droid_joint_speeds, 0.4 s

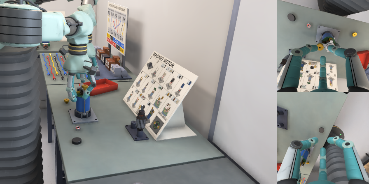R joints 100 59 -103 130 -120 100 38, 377 -269 1000, 0 0 -100, -100 -2 0, 30, tips 0 -23 147, 20 11 147, -19 11 146. L joints 108 3 -112 105 -99 78 -144, 399 -53 995, 0 0 -100, -79 61 0, 33, tips 0 25 147, 21 -12 146, -22 -12 147. Torso joints 416. Base. Camera 391 -1198 1378, 19 91 -36, 98 -18 8

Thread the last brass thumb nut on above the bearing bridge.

[0.00, 0.00, 0.00, 0.00, 0.00, 0.00, 0.00, 0.79, 0.000, 0.000, 0.000, 0.000, 0.000, 0.000, 0.000, 0.000, 0.000, -0.04, 0.15, 0.05, 0.21, -0.15, 0.08, 1.68, 0.76, 0.000, 0.000, 0.000, 0.000, 0.000, 0.000, 0.000, 0.000, 0.000, 0.000, 0.000, 0.000, 0.000]
